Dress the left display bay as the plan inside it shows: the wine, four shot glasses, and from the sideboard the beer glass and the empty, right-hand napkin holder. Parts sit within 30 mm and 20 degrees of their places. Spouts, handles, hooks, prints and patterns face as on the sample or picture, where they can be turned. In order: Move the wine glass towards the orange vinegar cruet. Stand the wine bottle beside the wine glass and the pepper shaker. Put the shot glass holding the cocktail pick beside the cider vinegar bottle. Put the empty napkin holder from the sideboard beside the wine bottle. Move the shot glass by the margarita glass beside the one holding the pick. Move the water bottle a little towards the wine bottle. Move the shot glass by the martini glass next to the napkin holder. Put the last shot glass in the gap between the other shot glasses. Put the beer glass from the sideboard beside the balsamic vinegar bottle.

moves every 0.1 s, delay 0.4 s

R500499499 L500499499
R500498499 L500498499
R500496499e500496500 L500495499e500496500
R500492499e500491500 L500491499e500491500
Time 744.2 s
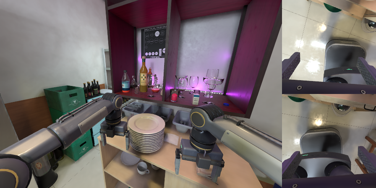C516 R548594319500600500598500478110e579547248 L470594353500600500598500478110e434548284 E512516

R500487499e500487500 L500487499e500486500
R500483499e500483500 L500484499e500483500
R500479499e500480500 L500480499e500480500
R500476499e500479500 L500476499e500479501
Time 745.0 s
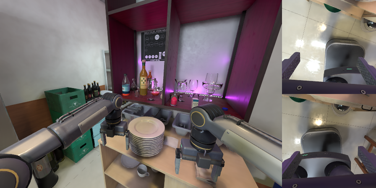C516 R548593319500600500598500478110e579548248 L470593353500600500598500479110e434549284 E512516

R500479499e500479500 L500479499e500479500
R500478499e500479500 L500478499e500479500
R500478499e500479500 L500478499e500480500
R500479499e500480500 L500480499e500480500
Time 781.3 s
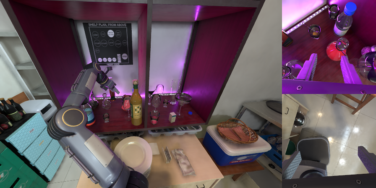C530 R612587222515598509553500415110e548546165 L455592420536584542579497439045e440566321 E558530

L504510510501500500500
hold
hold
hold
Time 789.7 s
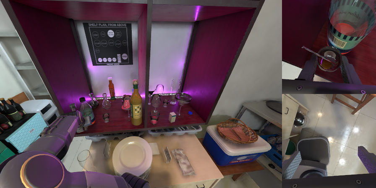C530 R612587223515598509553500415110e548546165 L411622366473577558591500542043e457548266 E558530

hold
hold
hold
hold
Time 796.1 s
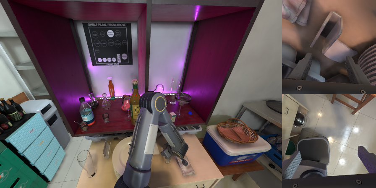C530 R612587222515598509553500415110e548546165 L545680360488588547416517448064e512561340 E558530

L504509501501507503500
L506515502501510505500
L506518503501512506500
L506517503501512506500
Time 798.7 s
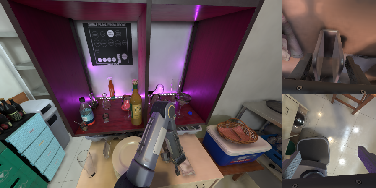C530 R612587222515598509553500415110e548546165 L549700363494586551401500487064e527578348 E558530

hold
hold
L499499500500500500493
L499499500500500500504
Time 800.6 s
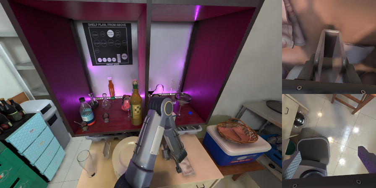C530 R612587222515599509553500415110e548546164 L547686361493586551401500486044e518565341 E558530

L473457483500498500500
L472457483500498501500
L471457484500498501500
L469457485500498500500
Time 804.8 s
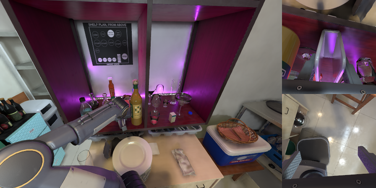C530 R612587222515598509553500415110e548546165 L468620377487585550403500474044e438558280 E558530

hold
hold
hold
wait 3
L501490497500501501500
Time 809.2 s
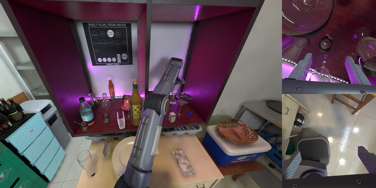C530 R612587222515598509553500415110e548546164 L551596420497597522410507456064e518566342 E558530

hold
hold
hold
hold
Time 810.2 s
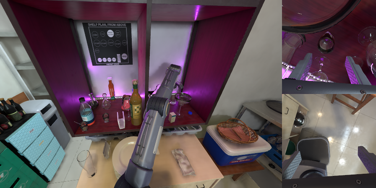C530 R612587222515598509553500415110e548546164 L551604424494597521413505452064e519570345 E558530

L501492498507497504500
L499491498509495503500
L496493501509494502500
L493503508506494500500
L493515513504493499500
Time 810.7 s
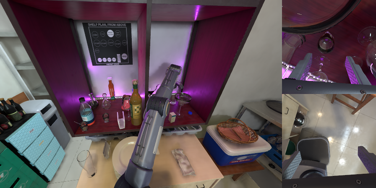C530 R612587222515598509553500415110e548546164 L551603424490596526413505450064e520567343 E558530

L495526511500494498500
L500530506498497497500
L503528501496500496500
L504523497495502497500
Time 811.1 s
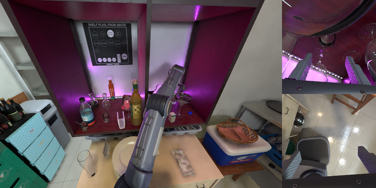C530 R612587222515598509553500415110e548546165 L549604428487593534419509443064e519565341 E558530

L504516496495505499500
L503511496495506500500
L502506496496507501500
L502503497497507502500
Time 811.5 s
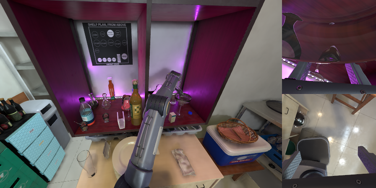C530 R612587222515598509553500415110e548546164 L550616429490595529420510441064e518567343 E558530

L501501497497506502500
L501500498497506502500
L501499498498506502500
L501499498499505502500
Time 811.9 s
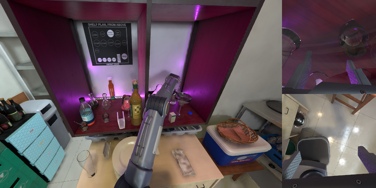C530 R612587222515598509553500415110e548546164 L551620428492597524415505448064e519570345 E558530

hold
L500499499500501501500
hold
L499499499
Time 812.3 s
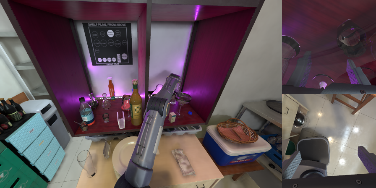C530 R612587222515598509553500415110e548546164 L552620427490597521410500456064e520572347 E558530

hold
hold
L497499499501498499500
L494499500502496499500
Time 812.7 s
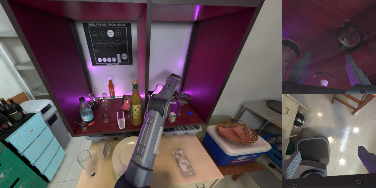C530 R612587222515598509553500415110e548546164 L552621427489597521410499457064e520572347 E558530

L492498500502494499500
L493497500503493499500
L493495500504493499500
L494493501504493500500
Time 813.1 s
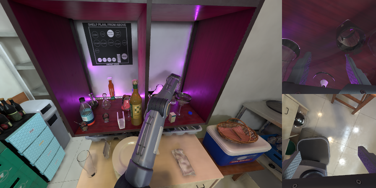C530 R612587222515598509553500415110e548546164 L551620427490597522411501454064e519571346 E558530

L495491500504492500500
L497489500504491499500
L499488499505491499500
L500488498504490499500
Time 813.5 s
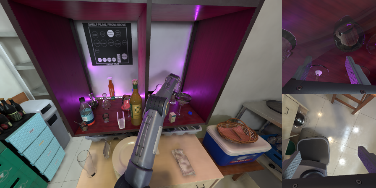C530 R612587222515598509553500415110e548546164 L548619428488596526416504445064e518568344 E558530

L501489496503490498500
L501491495502491496500
L501493493502492495500
L500495493500492495500
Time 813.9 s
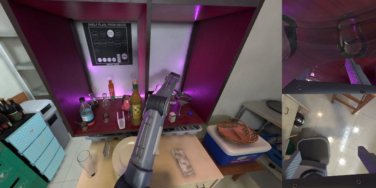C530 R612587222515598509553500415110e548546164 L548615428486594530424509436064e519566342 E558530

L499497492499492495500
L498498492498491496500
L497498491498491496500
L496498491497491497500
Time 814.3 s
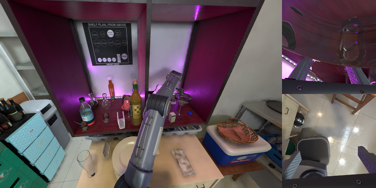C530 R612587222515598509553500415110e548546164 L549611426488595530435515426064e518564340 E558530

L495498491495492498500
L496500490494492498500
L498505489493493498500
L500508488492495497500
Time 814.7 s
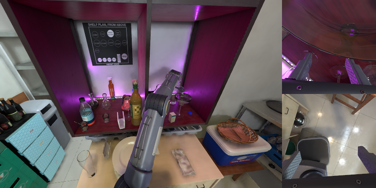C530 R612587222515598509553500415110e548546164 L548611423489596525446516417064e516562339 E558530

L502509490492498496500
L503509491493500496500
L504511491494501496500
L505511491494502495500
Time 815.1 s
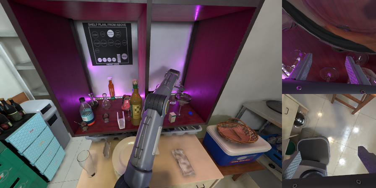C530 R612587222515598509553500415110e548546164 L547612419490598516455509411064e516564341 E558530

L505510493495502495500
L504509494496501496500
L503505496497501498500
hold
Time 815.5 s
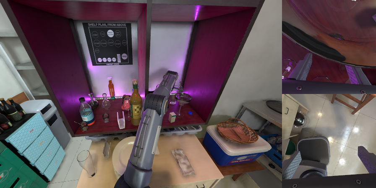C530 R612587222515598509553500415110e548546164 L549618415497600505455503411064e515565343 E558530

hold
hold
L499499499500500500470
L499499499
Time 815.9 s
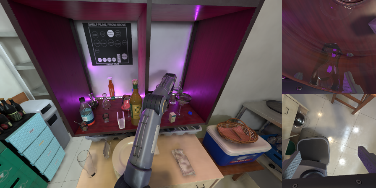C530 R612587222515598509553500415110e548546164 L551620414500600500453500412064e515566344 E558530

hold
hold
hold
hold
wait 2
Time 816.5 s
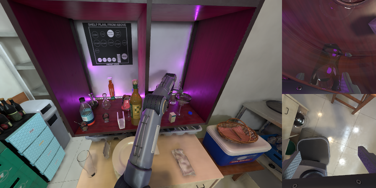C530 R612587222515598509553500415110e548546164 L550620414500600500453500412044e515566344 E558530

L499491499
L499484498501499500500
L500481498
L499480497
L499480495500499500500
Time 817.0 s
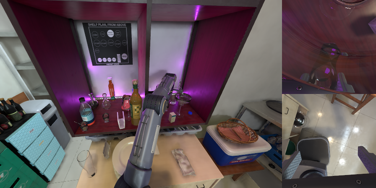C530 R612587222515598509553500415110e548546164 L550619414500600500453500412043e515567344 E558530

L499480492
L498478488500499500500
L497476482
L496475473500499500500
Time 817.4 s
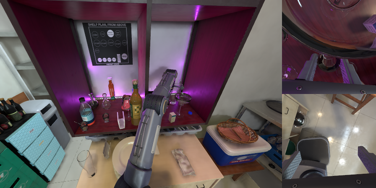C530 R612587222515598509553500415110e548546164 L550611413500600500454501411043e515566344 E558530

L495476465500498500500
L494480459
L494485455
L494490451499499500500
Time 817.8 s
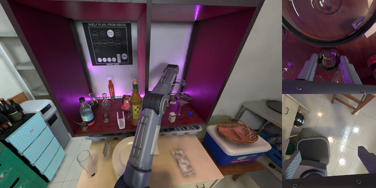C530 R612587222515599509553500415110e548546164 L549602406500600501456501410043e512560338 E558530

L494493447
L492498447
L489502446500499500500
L485505450
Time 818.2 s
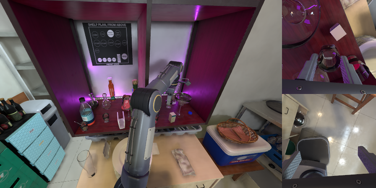C530 R612587222515599509553500415110e548546165 L547595387500600501458501409043e501548324 E558530

L482507456
L479508464
L477507472
L474506478499499501500
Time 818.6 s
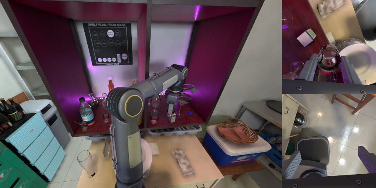C530 R612587222515599509553500415110e548546165 L543596365501600501459501409043e483543313 E558530

L472505482
L466506484
L458506485500499500500e460512484
L451506488e457516482
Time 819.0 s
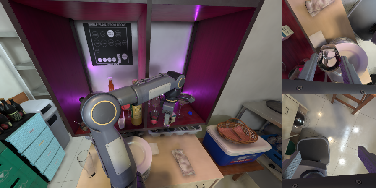C530 R612587222515599509553500415110e548546165 L533600352500600501459501409043e469544307 E558530

L448506491500498500500
L448505495
L449504499500498500500
L447503502500497500500
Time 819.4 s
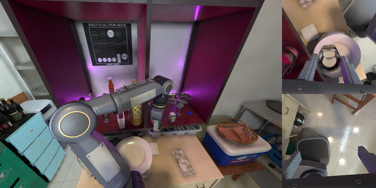C530 R612587222515599509553500415110e548546165 L516603346500600501460501408043e452549301 E558530

L446503505500497501500
L446503507500497501500
L447502509500497501500
L447502512500497501500
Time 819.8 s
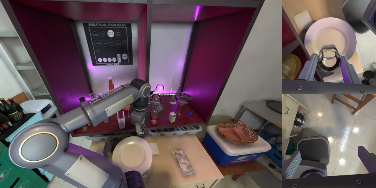C530 R612587222515598509553500415110e548546165 L490605346501600501464501407043e439557291 E558530

L448502514500497500500
L449502516500497500500
L450503517500496501500e502498497
L449504519500496501500e505495501
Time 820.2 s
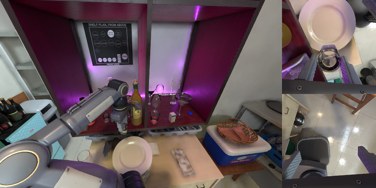C530 R612587223515598509553500415110e548546165 L468607351500600500468500405043e432563283 E558530

L451505520501497501500
L452508521501497501500
L456511521501497501500
L466513518501497501500
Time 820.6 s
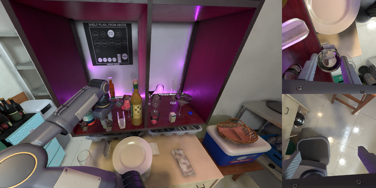C530 R612587222515598509553500415110e548546165 L449608357501600499473500404043e431563282 E558530

L478513513
L488513507501499501500
L495513503500499500500
L499508501500499500500
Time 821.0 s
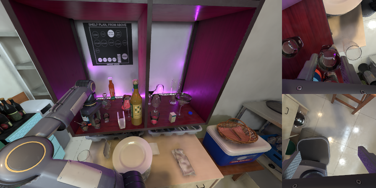C530 R612587222515598509553500415110e549546165 L429614366500600500477500403043e429566288 E558530

hold
hold
hold
hold
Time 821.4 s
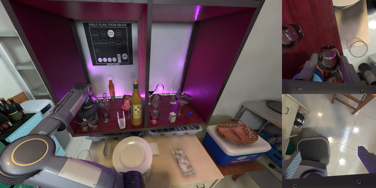C530 R612587222515598509553500415110e549546165 L427619367500600500478500402043e428568289 E558530

hold
L501499500
L502499500
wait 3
L500500500
L500503500
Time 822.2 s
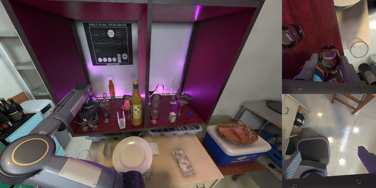C530 R612587222515598509553500415110e549546165 L427619367500600500478500402043e428567290 E558530

L500505500
L500505500
L500504500
L501499499
L500499500
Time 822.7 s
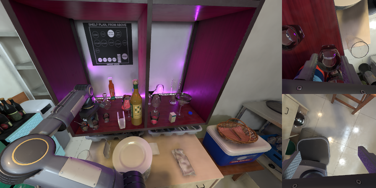C530 R612587222515598509553500415110e549546165 L427620368500600500478500402043e427568290 E558530

L500499500
hold
hold
hold
L501500500500500500515
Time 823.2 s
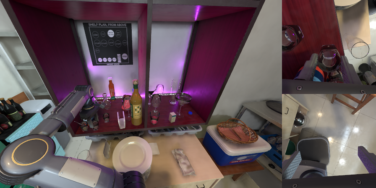C530 R612587222515598509553500415110e549546165 L427620368500600500478500402043e427568290 E558530

hold
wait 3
L500499499
hold
hold
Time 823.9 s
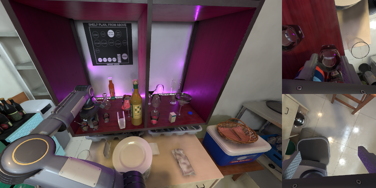C530 R612587222515598509553500415110e549546165 L427620368500600500478500402057e427568290 E558530

L503492499
L505484498500501500500
L507479497
L508477495501502500500
L510477489501502500500
L511479482501503500500
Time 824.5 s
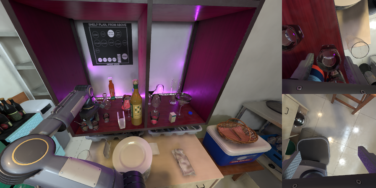C530 R612587222515598509553500415110e549546165 L428617367500600500478500402058e428567290 E558530

L510490472501503499500
L509503464501503498500
L509512456502501497500
L510516453503500496500e493523449
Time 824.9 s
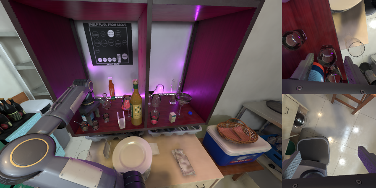C530 R612587222515598509553500415110e549546165 L431609364500600501475501403058e431564285 E558530

L510515456502499496500
L509510467501499497500
L506505482
hold
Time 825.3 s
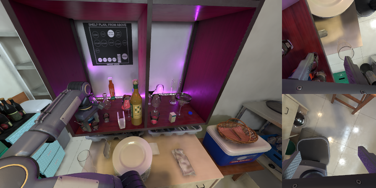C530 R612587222515598509553500415110e549546165 L435611348503600504473505404058e429570266 E558530

hold
hold
L500500500
hold
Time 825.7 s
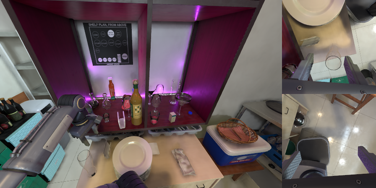C530 R612587223515598509553500415110e549546165 L438614336506600506474508404058e429574257 E558530

L500500500
L500501500
hold
L500500501
hold
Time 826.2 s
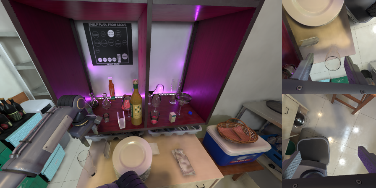C530 R612587223515598509553500415110e549546165 L438614336507600506474508404058e429574257 E558530

hold
B496502499
B486509498
B472518496
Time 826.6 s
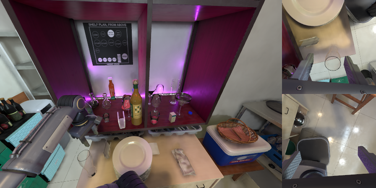C530 R612587223515598509553500415110e549546165 L437615337507600506474508404058e429574257 E558530

B463523495
B462524495
B470519496
L504499500 B483511498
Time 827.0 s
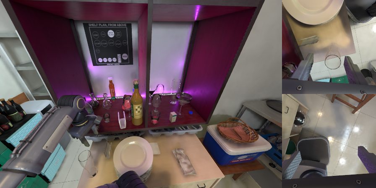C530 R612587223514599509553500415110e550546165 L437614336506600506474507404058e430574257 E558530

hold
hold
hold
hold
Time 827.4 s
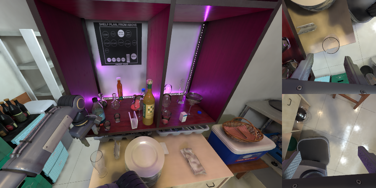C530 R613586223515598509553500415110e551546165 L438615337507600506474508404058e431574257 E558530

hold
hold
hold
L502499501500500500494
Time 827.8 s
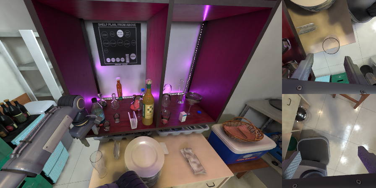C530 R612587223515598509553500415110e549546165 L437615336507600506474508404058e429574257 E558530

L508494505500498500500
L517488512501496500500
L527481519501494499500
L534476525501492499500
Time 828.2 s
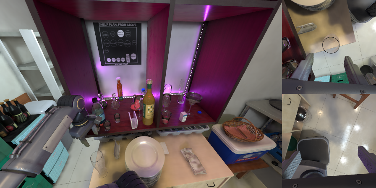C530 R612587223515598509553500415110e549546165 L437614336507600506474508404058e429574257 E558530

L538474529501491499500
L539474531501491498500
L538475532501491498500
L537475534501491498500
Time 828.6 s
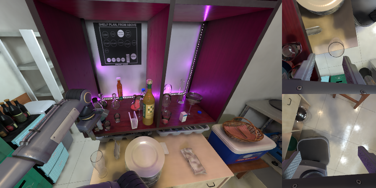C530 R612587223515598509553500415110e549546165 L450606345507599508484509402052e433566264 E558530

L535476534501491498500
L534476536501491498500
L531477538501491498500
L530478541502491497500
